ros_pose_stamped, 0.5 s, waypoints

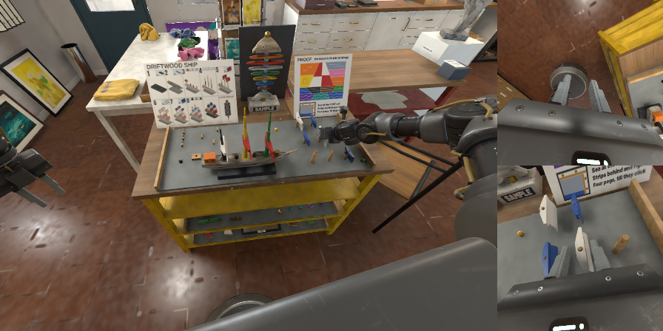R 702 -521 876, 76 -9 -64, -13 -99 0, 39. L 526 423 1001, -11 -9 -99, 67 -74 -1, 35. Base. Camera 125 -20 1455, 62 -16 -76, -26 -97 0
right_pose: {position: {x: 0.7021, y: -0.5210, z: 0.8757}, orientation: {x: 0.904, y: -0.059, z: 0.423, w: 0.025}}
right_gripper: {position: 0.0391}
left_pose: {position: {x: 0.5255, y: 0.4227, z: 1.0012}, orientation: {x: 0.931, y: 0.357, z: -0.067, w: 0.023}}
left_gripper: {position: 0.0349}
base: {forward: 0.0000, left: 0.0000, turn_left: 0.000}

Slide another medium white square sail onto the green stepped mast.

right_pose: {position: {x: 0.7022, y: -0.5210, z: 0.8785}, orientation: {x: 0.904, y: -0.059, z: 0.423, w: 0.025}}
right_gripper: {position: 0.0001}
left_pose: {position: {x: 0.5256, y: 0.4227, z: 1.0011}, orientation: {x: 0.931, y: 0.357, z: -0.067, w: 0.023}}
base: {forward: -0.0001, left: 0.0000, turn_left: 0.000}
